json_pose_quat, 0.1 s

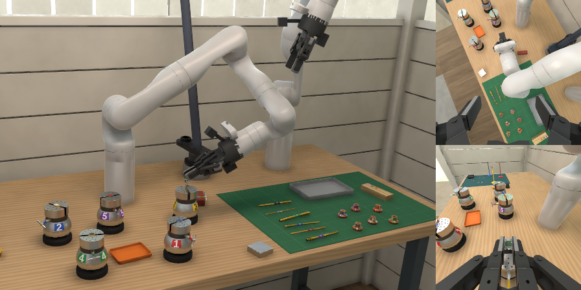R 289 -209 153, -26 -83 -49, -95 30 -1, 12. L 389 42 466, -15 -33 -93, -84 53 -6, 85. Camera 1543 -1055 747, -76 56 -32, 58 81 6
{"right": {"position": [0.289, -0.209, 0.153], "rotation": [0.405, 0.508, -0.698, 0.300], "gripper": 0.012}, "left": {"position": [0.389, 0.042, 0.466], "rotation": [0.145, 0.469, -0.864, 0.111], "gripper": 0.085}}

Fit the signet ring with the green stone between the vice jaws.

{"right": {"position": [0.289, -0.209, 0.148], "rotation": [0.407, 0.505, -0.701, 0.297], "gripper": 0.008}, "left": {"position": [0.389, 0.043, 0.466]}}
